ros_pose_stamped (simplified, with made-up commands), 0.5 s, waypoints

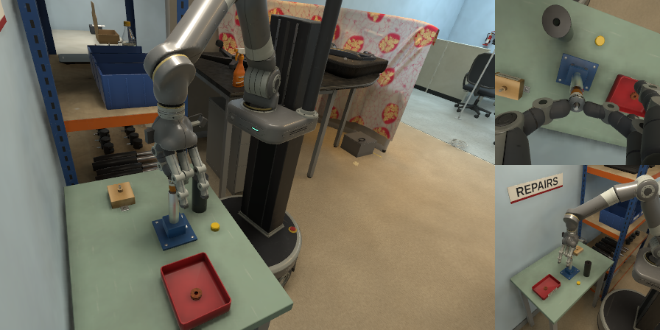R 576 191 196, 0 0 -100, 0 100 0, 17, tips 0 -22 158, 30 94 176, 0 18 160, -30 95 176. Camera 905 732 639, -64 -56 -53, -71 69 12
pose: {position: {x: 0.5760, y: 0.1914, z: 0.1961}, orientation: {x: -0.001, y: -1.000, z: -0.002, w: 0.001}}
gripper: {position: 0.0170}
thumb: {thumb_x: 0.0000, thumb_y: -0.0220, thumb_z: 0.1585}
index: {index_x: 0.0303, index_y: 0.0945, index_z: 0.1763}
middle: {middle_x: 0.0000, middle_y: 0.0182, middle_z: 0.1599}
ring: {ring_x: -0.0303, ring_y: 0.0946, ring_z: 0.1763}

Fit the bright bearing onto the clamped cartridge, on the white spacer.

pose: {position: {x: 0.5762, y: 0.1907, z: 0.1961}, orientation: {x: -0.001, y: -1.000, z: -0.002, w: 0.000}}
gripper: {position: 0.0235}
thumb: {thumb_x: 0.0000, thumb_y: -0.0263, thumb_z: 0.1586}
index: {index_x: 0.0303, index_y: 0.0944, index_z: 0.1764}
middle: {middle_x: 0.0000, middle_y: 0.0222, middle_z: 0.1599}
ring: {ring_x: -0.0303, ring_y: 0.0949, ring_z: 0.1762}
